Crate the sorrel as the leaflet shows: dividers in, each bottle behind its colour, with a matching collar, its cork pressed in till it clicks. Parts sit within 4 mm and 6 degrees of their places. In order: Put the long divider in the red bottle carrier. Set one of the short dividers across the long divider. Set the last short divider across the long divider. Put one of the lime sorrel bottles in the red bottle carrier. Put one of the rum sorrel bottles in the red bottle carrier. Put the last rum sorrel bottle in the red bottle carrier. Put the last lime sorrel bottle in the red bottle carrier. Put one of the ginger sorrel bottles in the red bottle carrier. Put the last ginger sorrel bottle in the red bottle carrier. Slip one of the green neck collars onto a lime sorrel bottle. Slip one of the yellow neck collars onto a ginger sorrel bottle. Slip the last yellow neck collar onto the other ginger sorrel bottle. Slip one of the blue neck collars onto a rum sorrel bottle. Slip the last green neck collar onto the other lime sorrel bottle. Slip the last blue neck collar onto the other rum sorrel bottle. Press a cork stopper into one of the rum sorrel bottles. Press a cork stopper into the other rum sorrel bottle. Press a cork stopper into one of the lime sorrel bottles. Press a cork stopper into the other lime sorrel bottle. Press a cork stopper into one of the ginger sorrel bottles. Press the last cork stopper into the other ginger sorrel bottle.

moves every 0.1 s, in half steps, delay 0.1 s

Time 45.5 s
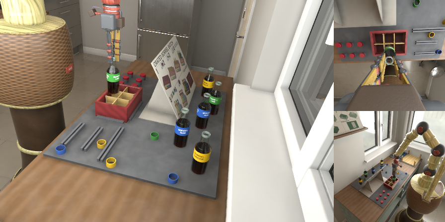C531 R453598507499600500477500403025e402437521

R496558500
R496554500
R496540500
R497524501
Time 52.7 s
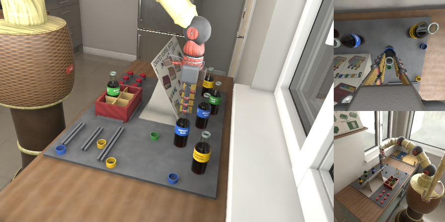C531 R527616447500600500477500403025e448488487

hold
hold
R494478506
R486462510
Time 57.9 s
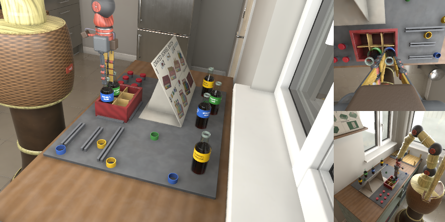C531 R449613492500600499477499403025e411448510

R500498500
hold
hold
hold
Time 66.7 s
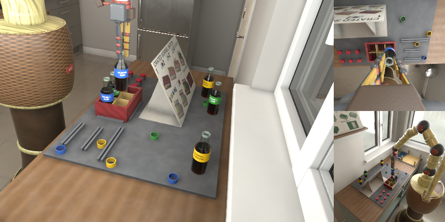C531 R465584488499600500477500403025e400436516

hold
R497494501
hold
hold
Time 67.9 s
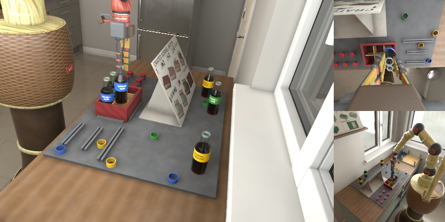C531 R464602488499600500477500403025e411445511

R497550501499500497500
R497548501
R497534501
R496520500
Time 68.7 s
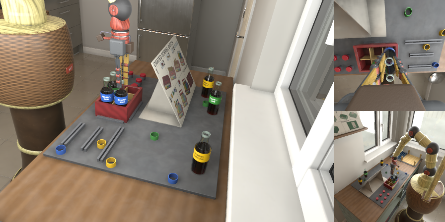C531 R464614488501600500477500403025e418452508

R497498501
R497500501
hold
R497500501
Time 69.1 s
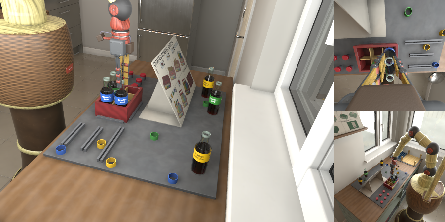C531 R464614488500600500477500403025e418452508

hold
hold
R497496501
hold
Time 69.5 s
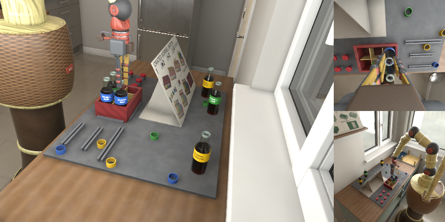C531 R464614488500600500477500403025e418452508

hold
hold
R497494501
hold
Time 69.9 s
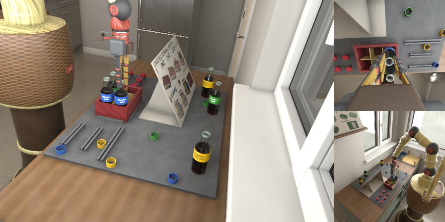C531 R464614488500600500477500403025e418452508

hold
hold
R498498499500500500519
hold
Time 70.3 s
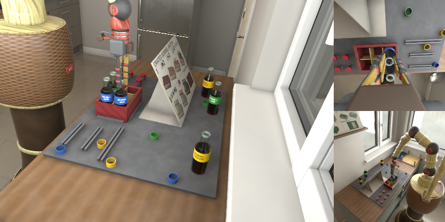C531 R464614488500600500477500403025e418452508

R497496501
hold
hold
hold
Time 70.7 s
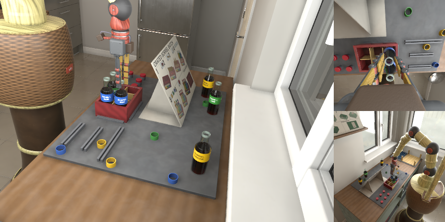C531 R464614488500600500477500403037e418452508

hold
hold
R497494501500500500504
R497476501
R499458502
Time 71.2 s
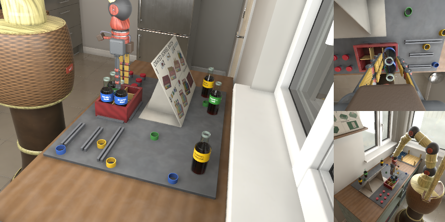C531 R464613488500600500477500403044e418452508

R505448503
R512444510
R531434518501500498500
R551422525499500497500
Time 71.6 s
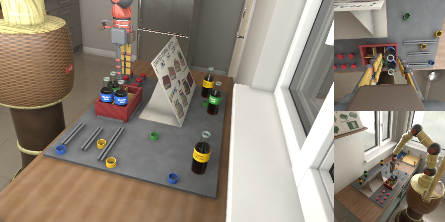C531 R468600490501600500477500403048e411444512

R563420528499500497500
R571422530499500497500
R578430530500500496500
R586440528
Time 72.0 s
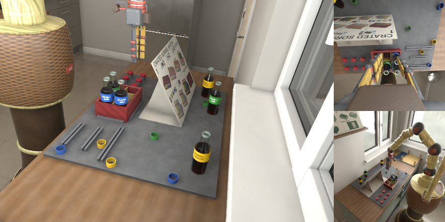C531 R481586495503600499477499403048e410440517

R595458525500500496500
R602478522
R603502518500500496500
R603518513499500494500
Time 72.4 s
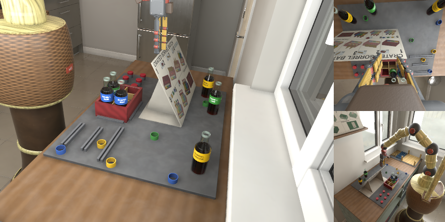C531 R502579501505600498477500403048e417442520

R600530511500500493500
R597534512500500493500
R595538510500500493500
R598538510500500493500
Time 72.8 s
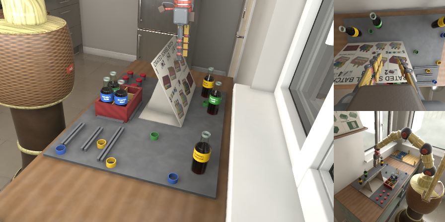C531 R525586503508600498476500403048e432454520

R599540513500500493500
R599540513500500493500
R596542513498498492500
R596542513
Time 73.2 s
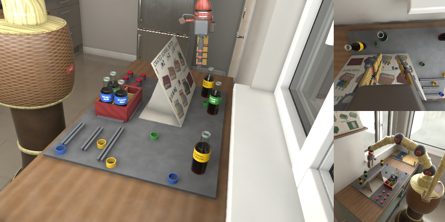C531 R546595506510599497476500403048e447469521

R590540512499500494500
R579538510499500494500
R551534506
R525526502
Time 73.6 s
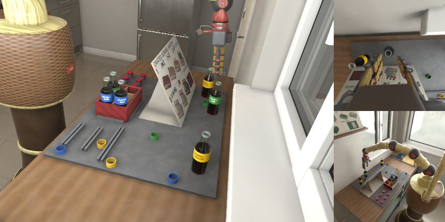C531 R566606509512599496477499403048e461492522

R506512499500500496500
hold
hold
hold
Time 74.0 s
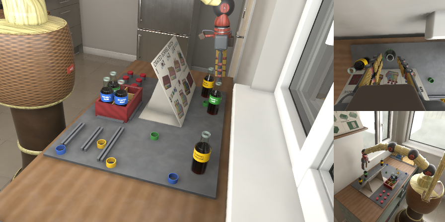C531 R567607510514599496477500403048e462493522

hold
hold
R498496496
R496496495
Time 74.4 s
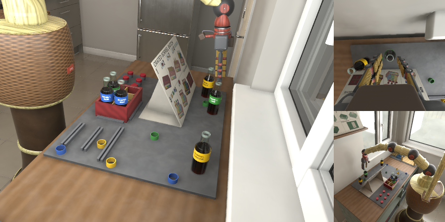C531 R567608510514599496477500403048e462494522

hold
R497496498
hold
hold
R497500498
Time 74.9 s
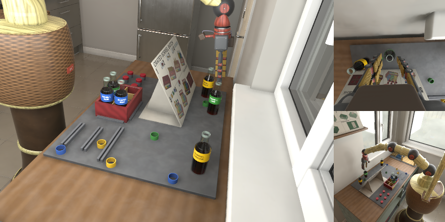C531 R567608509514599497477500403048e462494522

R498508496
R496516495
R498522496
R497524498
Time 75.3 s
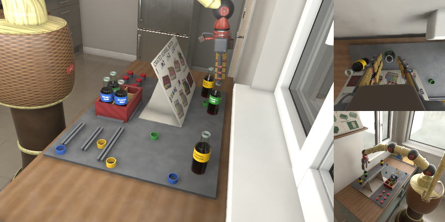C531 R568611509514599497477500403048e462497522

R497524498500500500460
R497516498501500498460
R496510500501500498460
R494504498
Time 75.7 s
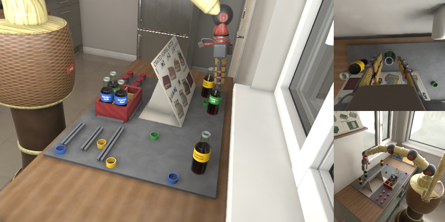C531 R568616509514599497477500403048e463499522

R496498500500500500460
R497496498500500500460
hold
hold
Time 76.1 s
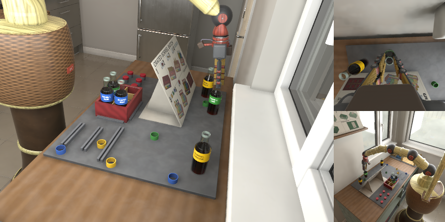C531 R568616509514599497477500403026e463499522

hold
hold
R497494498
R494478498
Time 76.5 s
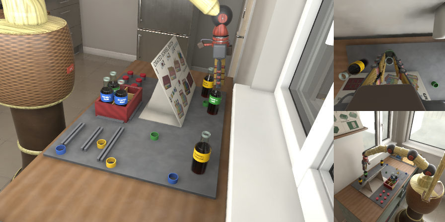C531 R568616509514599497477500403025e463499522

R489454498
R473424497
R453406496
R438402496
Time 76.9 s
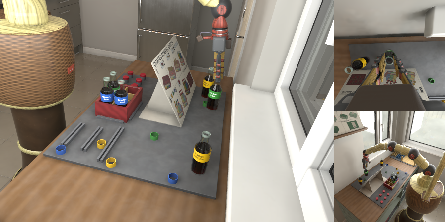C531 R563604508515599497477500403025e458486522

R434402496
R431408497
R431410497
R429410496
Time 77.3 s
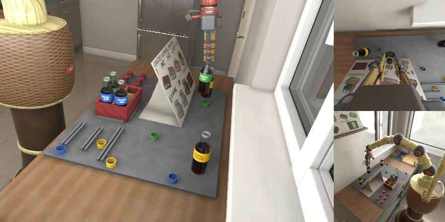C531 R550587508515599497477500403025e448470522

R428410495
R425412495
R424412497
R423414499
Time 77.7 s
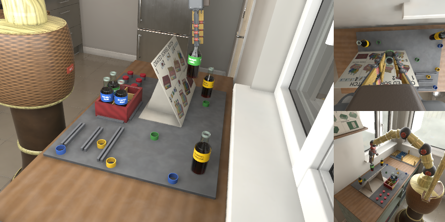C531 R535570508515599497477500403025e433453523

R425414500
R422418500
R417420500
R412426501
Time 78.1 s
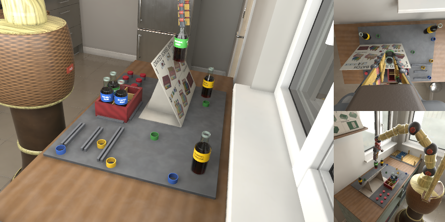C531 R519553508515599497477500403025e416439525

R407436501
R400460498
R396486496
R401520492
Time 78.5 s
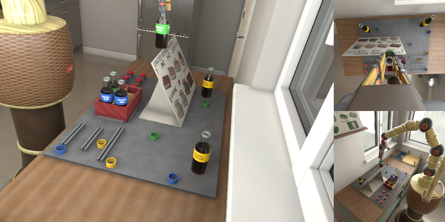C531 R498543509515599497477500403025e396429527

R409546487
R420568485
R431578482
R437584484
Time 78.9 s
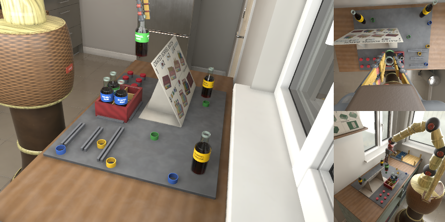C531 R480555507515599497477501403025e385427528

R444586484499500502500
R452588486
R463586488
R478568493
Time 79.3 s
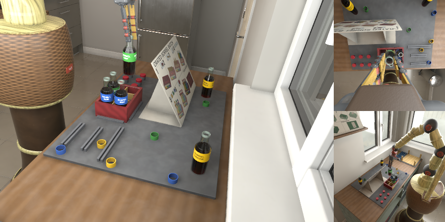C531 R469575504515599497477500403025e387430525

R489544498
R494520498
R496502500
hold
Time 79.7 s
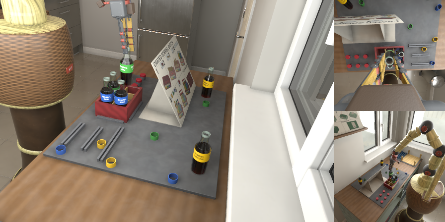C531 R468584503514599497477500403025e394434523

hold
hold
hold
R498508499499500497500
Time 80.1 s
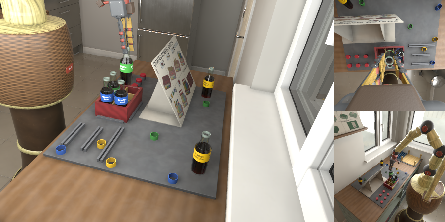C531 R467584503514599497477500403025e393434523

R497522498
R496538500
R498546499
R498552499
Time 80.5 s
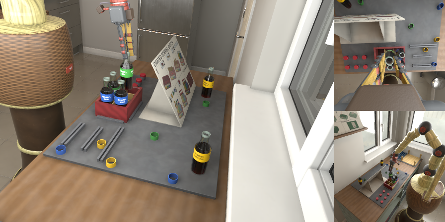C531 R467590503515599496477500403025e397436522

R498552499
R496552500
R493554500
R496550500
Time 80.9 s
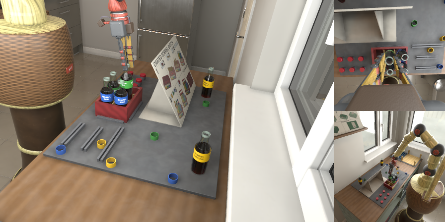C531 R468603503515599496477500403025e406442520

R498546499
R498534499
R496520500
R496506500
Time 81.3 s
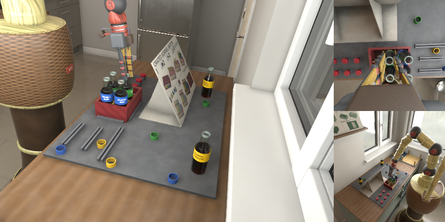C531 R468613503515599497477500403025e413449518

hold
hold
hold
R498500499500500500518
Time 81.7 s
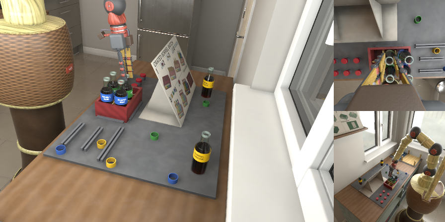C531 R467613503515599497477500403025e414450518

hold
hold
hold
hold
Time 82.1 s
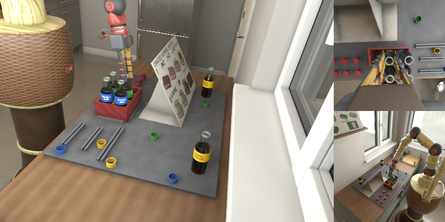C531 R468614503515599497477500403037e414450517

R497496501
R497492501500500500504
R497476501
R498456499
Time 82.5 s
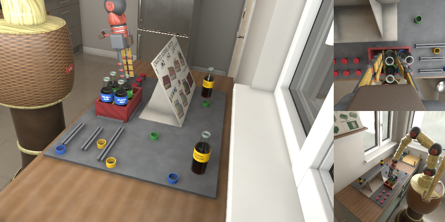C531 R467613503515599496477500403048e414450518

R505446503
R512446510
R534438521
R555430533502500501500
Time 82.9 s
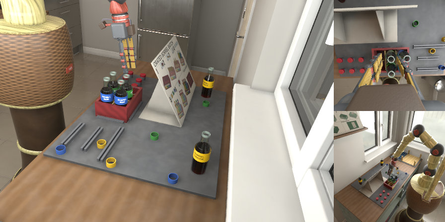C531 R470602505516599496477500403048e408444520

R567426540
R572428543501500503500
R575432543
R579440543502500501500
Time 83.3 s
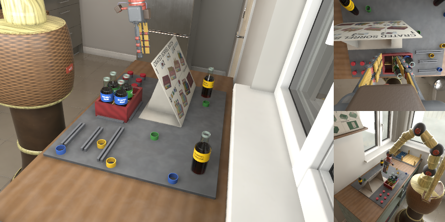C531 R485587513514599496477499403048e406439525

R586454543
R595470541502500501500
R597494538
R597514538502500501500
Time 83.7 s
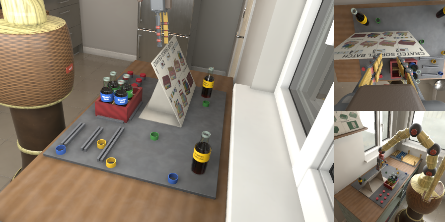C531 R507580523512599496477499403048e418443530

R595526537
R592532537
R588536537501500498500
R588538537503500499500
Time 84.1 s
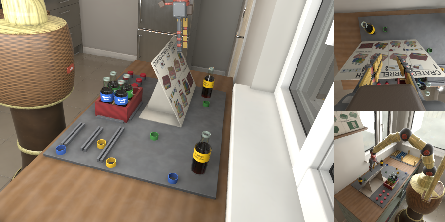C531 R526586531511599497477499403048e431452533

R589540539
R590540541
R588542541501498498500
R586542540
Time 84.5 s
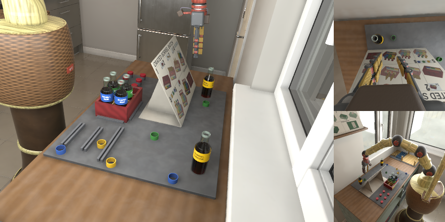C531 R548596541509600497477499403048e450473538

R581542540501500498500
R573540534
R550536522
R524528511
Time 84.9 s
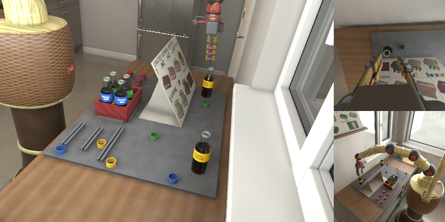C531 R563605548508600497477499403048e459488541

R506512502
hold
hold
R497496498500500500500
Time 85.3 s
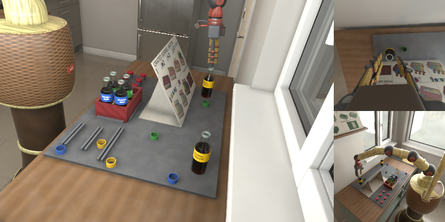C531 R565608549510600498477500403048e462494542

hold
hold
hold
hold
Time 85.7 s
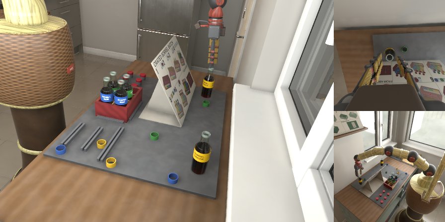C531 R565608549509600497477500403048e462494542

R495492497
R495492497
hold
hold
